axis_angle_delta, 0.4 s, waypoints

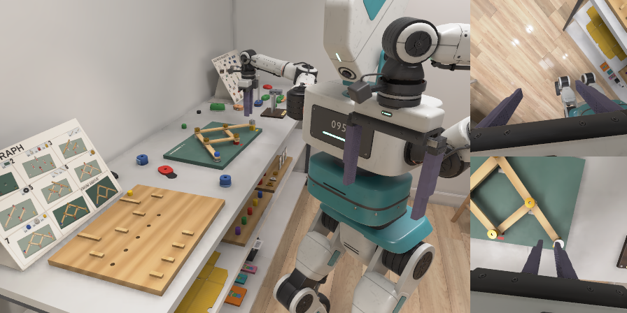R -108 -742 896, 0 -1 -100, -85 -53 1, 28. L 349 268 1107, 0 0 -100, 0 -100 0, 128. Base. Camera 867 576 1442, -51 -75 -43, -82 57 -2

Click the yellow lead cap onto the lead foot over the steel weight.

right position: 13.4 4.6 0.3; rotation: 0.95 -0.31 0.06 0.3
left position: 0.0 0.0 0.0
base: 0.0 0.0 0.0
